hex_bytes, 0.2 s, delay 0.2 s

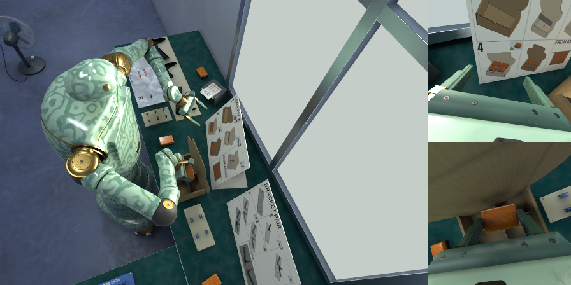R -15 1260 540, 46 88 10, 21 0 -98, 75. L 42 1252 870, 78 58 -24, -30 0 -95, 110. Base. Camera 2177, 8 87 49, 100 -9 0

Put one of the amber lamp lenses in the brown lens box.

7FD7BC7FE81A7F87D1546800800800800800800000800800800
